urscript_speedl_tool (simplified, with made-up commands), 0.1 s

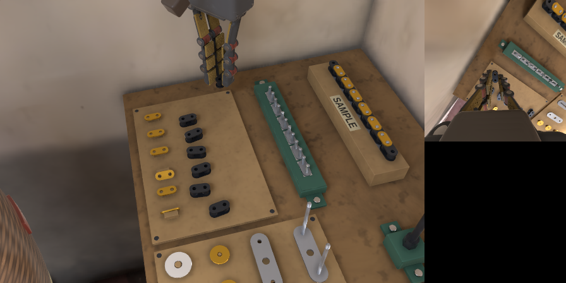R -10 443 523, -1 100 0, 77 1 -63, 14. Base. Camera 1281, -4 76 65, 100 6 0

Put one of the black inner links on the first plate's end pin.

speedl(in_tool([0.076, 0.101, -0.005, -0.01, 0.03, -1.40]), a=5)
rq_move(236)
set_base([0.000, 0.000, 0.00])
